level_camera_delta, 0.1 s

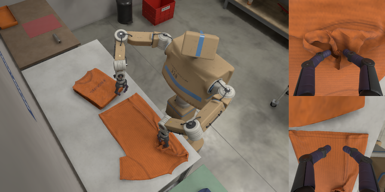R -131 1418 1034, 0 100 0, 80 0 60, 28, tips 0 -23 146, 0 22 147. L 170 1523 674, 0 100 0, 60 0 -80, 28, tips 0 23 146, 0 -22 147. Base. Camera 1558, 2 82 58, 100 -3 0

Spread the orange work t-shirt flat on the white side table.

R500500500t500500500i500500500 L500507501500500500499t500500500i500500500
